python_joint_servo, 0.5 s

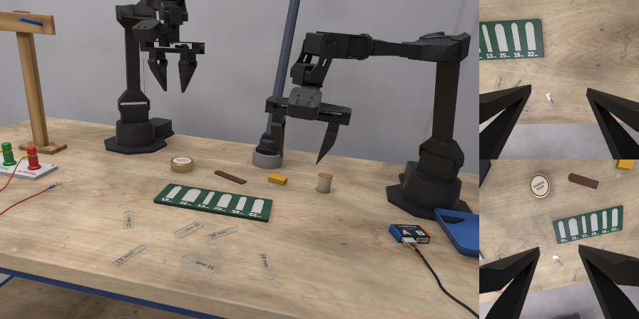R joints 50 2 79 1 96 51, 300 -178 1066, 2 4 -100, 2 100 4, 46. L joints 44 20 71 2 90 46, 385 150 985, -3 -2 -100, -4 100 -2, 66. Camera 984 223 1194, -89 -29 -36, -33 94 7
right.servo_j([0.876, 0.043, 1.378, 0.015, 1.675, 0.895])
right.gripper.move(0.046)
left.servo_j([0.760, 0.345, 1.231, 0.040, 1.572, 0.797])
left.gripper.move(0.066)

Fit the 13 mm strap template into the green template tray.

right.servo_j([0.811, 0.209, 1.346, -0.061, 1.498, 0.890])
right.gripper.move(0.021)
